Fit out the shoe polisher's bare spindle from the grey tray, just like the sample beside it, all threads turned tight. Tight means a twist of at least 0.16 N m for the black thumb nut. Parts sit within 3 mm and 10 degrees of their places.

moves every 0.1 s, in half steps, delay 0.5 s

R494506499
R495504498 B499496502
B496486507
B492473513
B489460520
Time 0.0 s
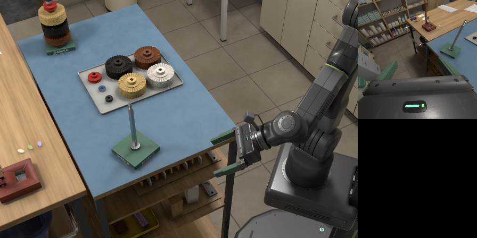C548 R521783472414552495497504600110e617702526

B487451525
B486445529
B486441531
B486440531
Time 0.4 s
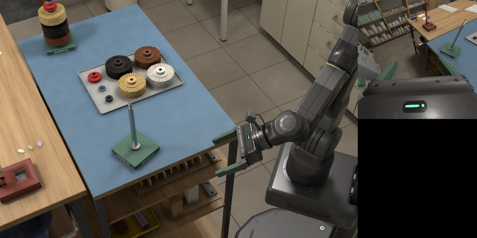C548 R523783473414552494496504600110e618702528

B486442530
B487448527
B489457523
B492467517
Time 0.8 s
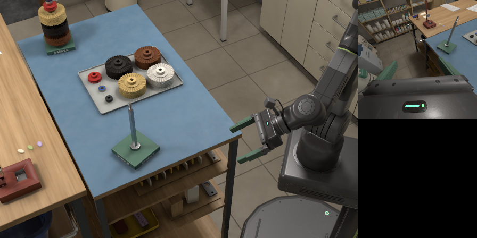C548 R539784485415551488488504599110e629702546

B494479511
B498491505
B502494505
B506485511
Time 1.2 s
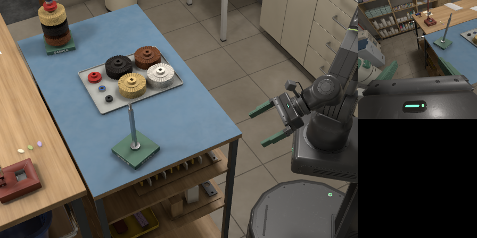C548 R555783499416551480480504598110e639702568

B511473519
B515462525
B519453531
B522447537
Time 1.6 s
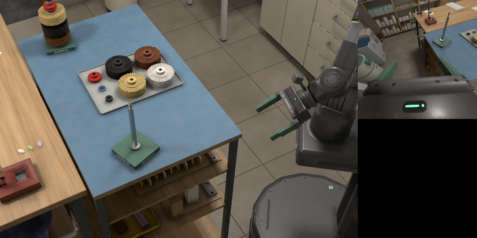C548 R559783503417551478477504597110e642702576

B525444541
B526441543
B526439543
B525440542
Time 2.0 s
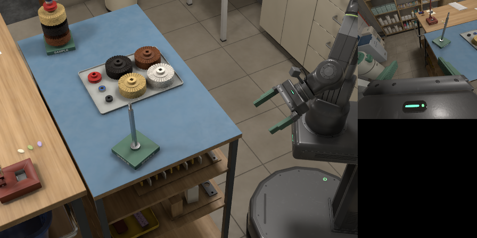C548 R559784510418552474472504596110e640702587

R500500500 B523443540
B521448537
B518454532
B514463526
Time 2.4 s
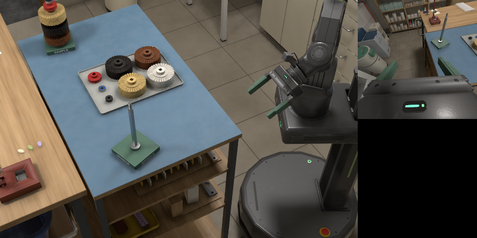C548 R558784527423551463459504591110e629703615

B510473520
B507483512
hold
hold
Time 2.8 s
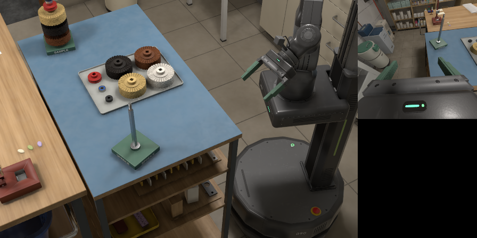C548 R555784543427551454449504586110e615703640

hold
hold
hold
R486502502500504500460
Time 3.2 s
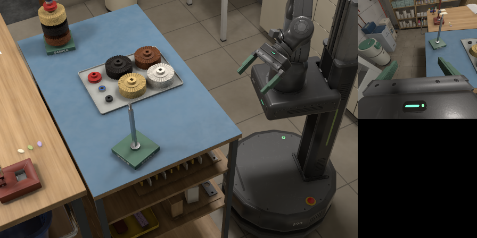C548 R553784549430551451445504583110e607703651

R467504505500508500460
R439510508501514498460
R417514516501518498460
R403516522501522498476
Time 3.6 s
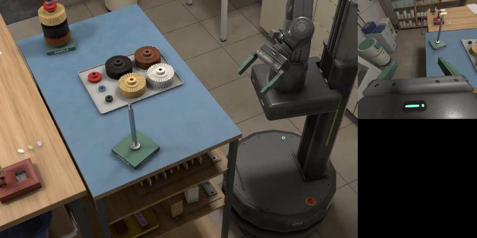C548 R554784548430551451445504583110e607703651

R397518529500524500500
R398522538500524500500
R403524547501524498500
R408526555501522498500
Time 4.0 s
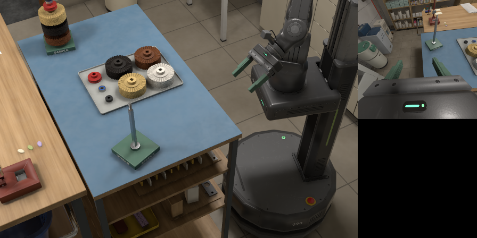C548 R544785550427552456451504587071e609702646

R413528562500522500500
R422528568500528500500
R433528573501534498500
R438530580503534499500
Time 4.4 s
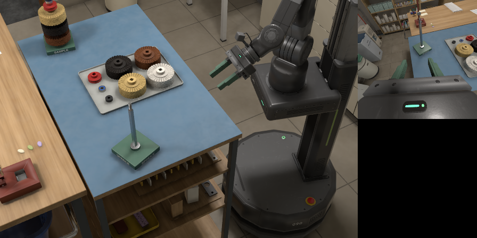C548 R523790557421553470467504594056e609700632

R441530588503534499500
R447532595501532498500
R453534595501530498500
R457534597503528499500
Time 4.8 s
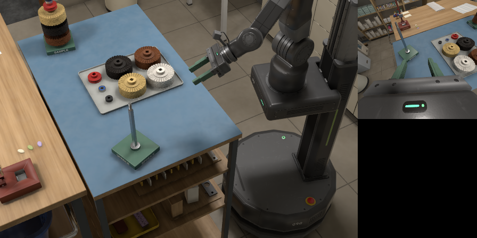C548 R507795569417554483482505598056e602699622

R459532598503526499500
R459532598501526498500
R459532598501526498500
R459534598501526498500
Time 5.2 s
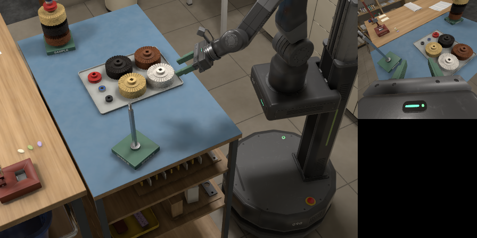C548 R493803590417555506509504599056e591700617

R460534596503526499500
R460534596503526499500
R460532596501526498500
R460532596501526498500
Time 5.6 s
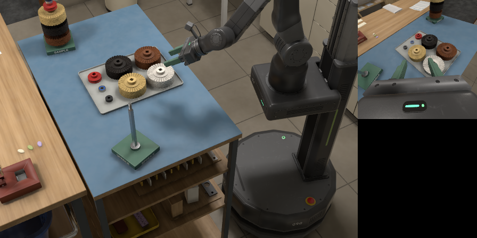C548 R484810611420556522529503596056e579702617

R461532592503526499500
R468534578502522501500
R473534560500518500500
R477538542500512500500
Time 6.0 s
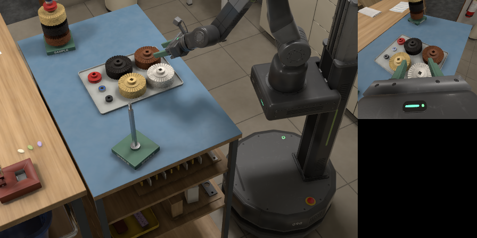C548 R476817629426557536544501590056e565706621

R481542529
R488536517
R494522508
R499508502
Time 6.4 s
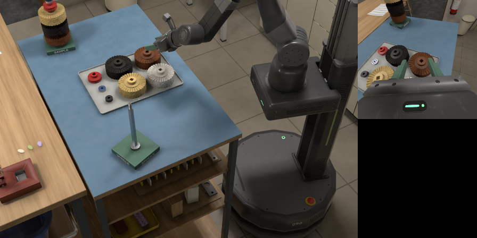C548 R467824649434557549560500580056e551712627

hold
hold
hold
hold
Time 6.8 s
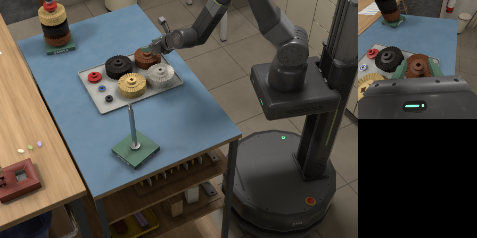C548 R463833656437557552564500577056e542718631

R503500499
hold
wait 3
R503498499
R503496497
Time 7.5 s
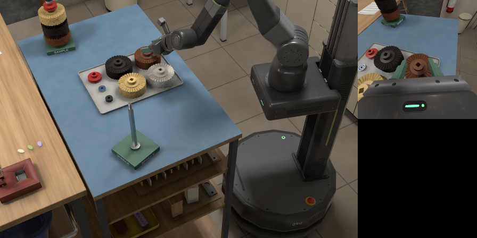C548 R462834656437557552564500577056e540719631

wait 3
R498508504500502500500
R495520507
R491528509500504500500
R489528510500506500500
R492524508500506500500
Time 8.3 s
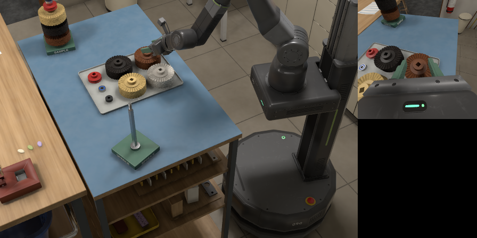C548 R463834656437557552564500577056e541719631

R496518505
R498510504502502501500
hold
R501498498500500500500
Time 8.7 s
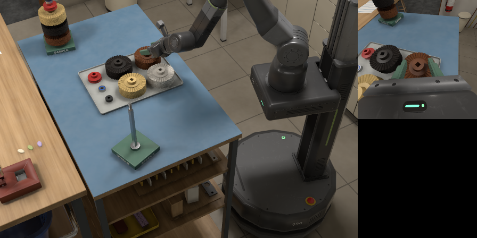C548 R461839658438558553566500575056e537722632

hold
hold
hold
R503498499500500500460
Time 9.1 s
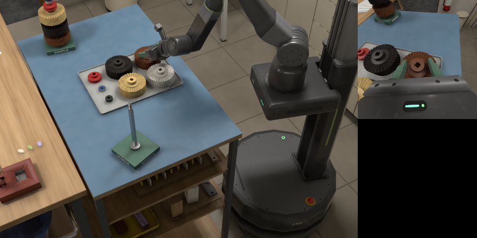C548 R460842659440557555567500574056e532726632

R503498499500500500460
R503498499500500500460
hold
R502498501500500500460
R502498501500500500490
R502492501500500500490
R503478499500500500490
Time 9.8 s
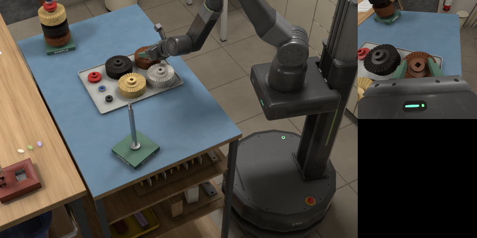C548 R460842659440558555567500574056e532726632

R503454497
R502430495
R501418483
R499418467501496503500
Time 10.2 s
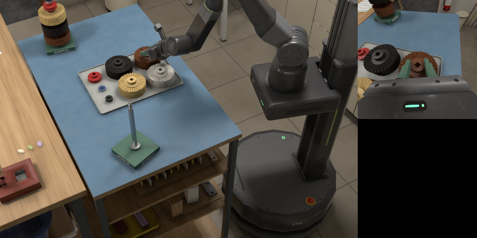C548 R460842659440558555567500574035e532726632

R498424445501488503500
R498432425500482500500
R498436410500480500500
R498436405500480500500
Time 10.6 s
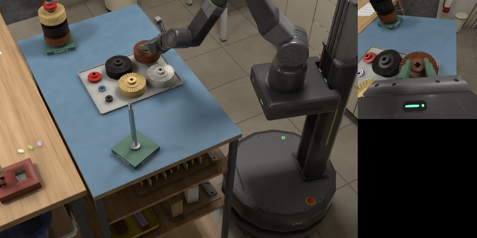C548 R460831658440558555567500574035e539720630

R497438407500480500500
R496438406500480500500
R496440404499480502500
R497442403499480502500
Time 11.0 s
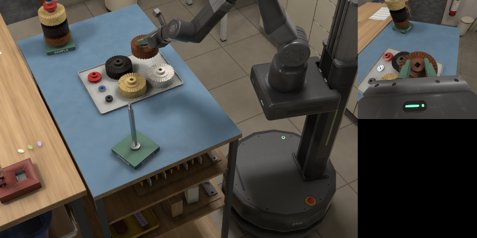C548 R459816645435558549560500580035e552712623

R497444403500480500500
R498448401500478500500
R499452399500478500500
R497454398500480500500
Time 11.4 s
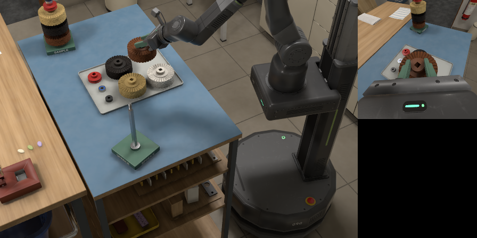C548 R458803624428558539547500588035e563707616

R498460396500482500500
R499464394499480502500
R497468394499480502500
R497470394500480500500
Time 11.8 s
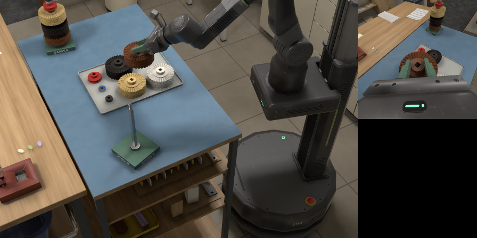C548 R457792603423558527533500594035e570705611

R498472392500480500500
R500474391499480502500
R499476393499480502500
R500476397500480500500
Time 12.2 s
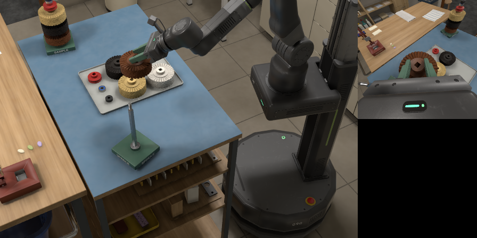C548 R456783580420557516519500598035e573704607

R498482410500484500500
R500494426
R501506448
R501510472500498500500
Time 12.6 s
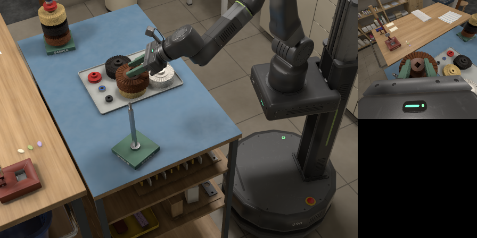C548 R455778556418557504505500600035e572706600

R502508490
hold
hold
hold
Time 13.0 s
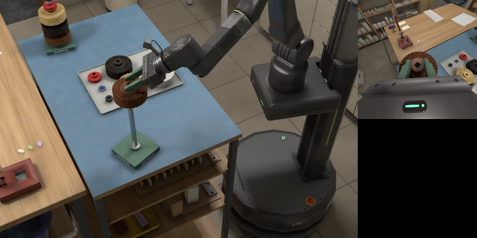C548 R454776538418557497496500600035e570709592

hold
hold
R501498507
hold
hold
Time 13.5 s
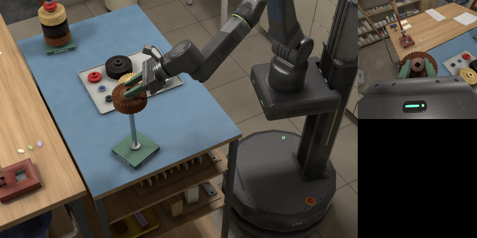C548 R454778535418558496495500600035e568710590

hold
R504508502
R504520502
R504532502499500502500
R504540502
R502546501
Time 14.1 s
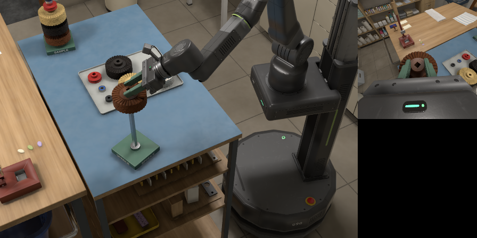C548 R454778536418558496495500600035e568710590

R502546501
R504558502
R504576500
R504588500
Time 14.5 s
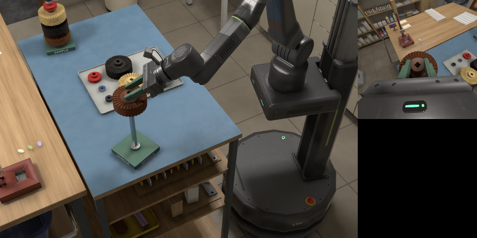C548 R454783536418557497495500600035e567711589

R507596499
R505600498
R505600498
R507590499
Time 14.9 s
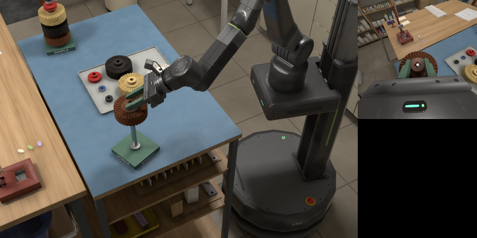C548 R454795536418557497496499600035e563713587

R507576499
R507558499
R505542498
R506526496
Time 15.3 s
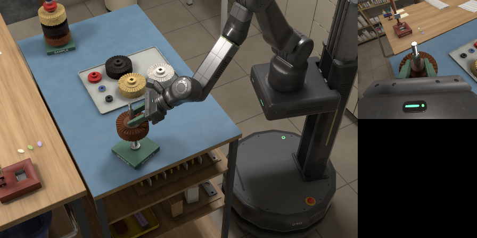C548 R454816536418557497496500600035e554720582

R506516496
R506508496
hold
hold
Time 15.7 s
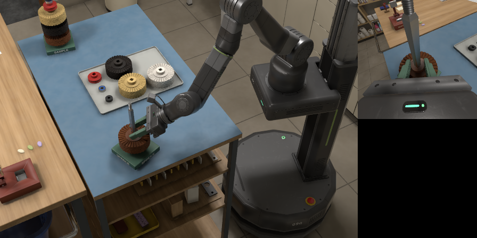C548 R454831536418557497496500600035e545727578

hold
hold
R506500496499500497521
hold
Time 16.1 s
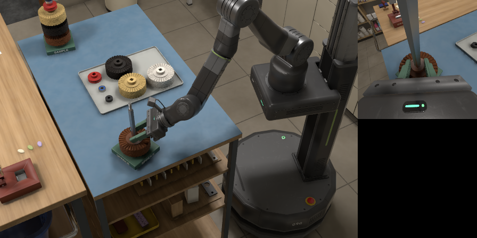C548 R454834536418557497496500600035e543730577

hold
R508500497500498500500
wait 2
R505494504
R518488504
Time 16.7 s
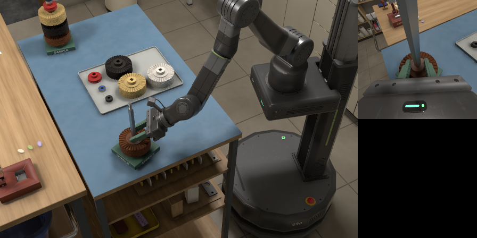C548 R454834536418557497496500600037e543730577

R537478505
R553470508
R554470522500502500500
R538476543500506500500
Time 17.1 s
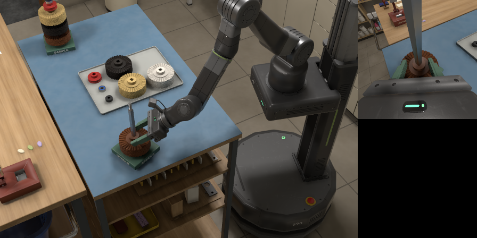C548 R455834535418557496495500600056e543730577

R511488568500512500500
R486498590500516500500
R470504603500518500500
R466506607499518502500
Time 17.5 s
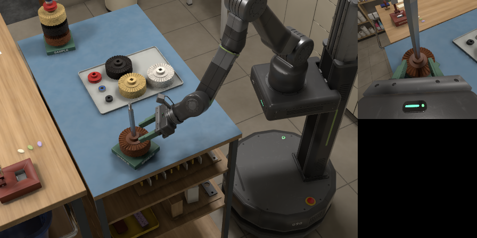C548 R463830536418557496495500600056e548725578

R466506607499518502500
R466506607500518500500
R466506605502520501500
R466506605502520501500
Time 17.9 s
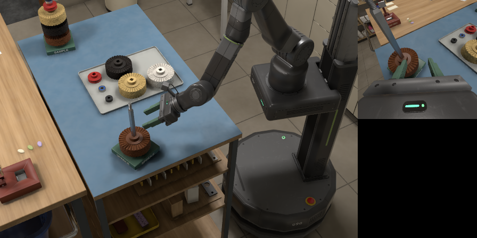C548 R464828552418557504504500600056e551720584

R466506605500518500500
R466506605500518500500
R466508605500518500500
R467508604500518500500
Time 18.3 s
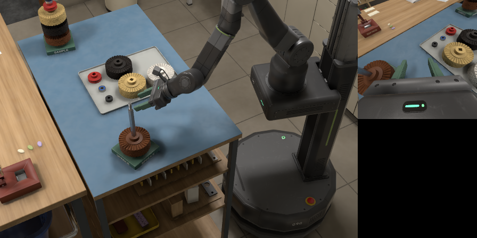C548 R456830575419557514518500598056e545720594

R466506605501518503500
R466506605501518503500
R467506604500518500500
R470504598500518500500
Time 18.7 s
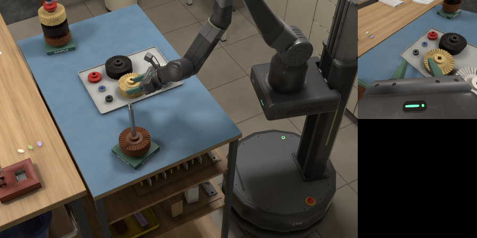C548 R449831597422557526531500595056e540722603

R475504587502516501500
R479504572502514501500
R484502552499510502500
R491500535499506502500
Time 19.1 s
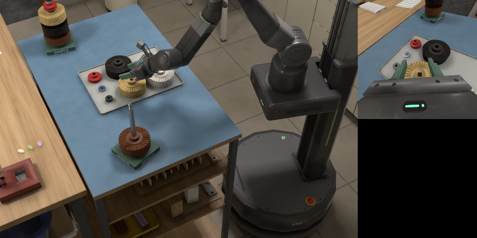C548 R441833620426556536543500590056e534724613

R496500518500504500500
R499498506
hold
R503498499
